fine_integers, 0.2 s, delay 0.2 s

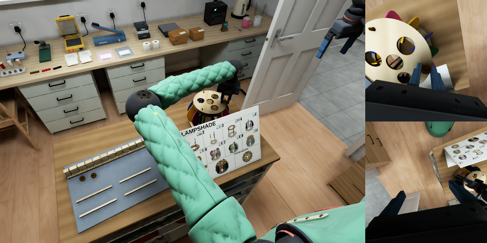R 630 -393 536, 0 0 -100, 0 100 0, 110. L 810 -85 186, -1 0 -100, -48 -88 0, 23. Base. Camera 107 410 970, 61 -22 -76, -31 -95 3
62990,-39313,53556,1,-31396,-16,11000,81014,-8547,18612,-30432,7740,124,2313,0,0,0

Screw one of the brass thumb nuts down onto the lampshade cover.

62987,-39294,53568,0,-31396,-4,11000,81010,-8494,18544,-27967,14337,-35,3814,0,0,-2
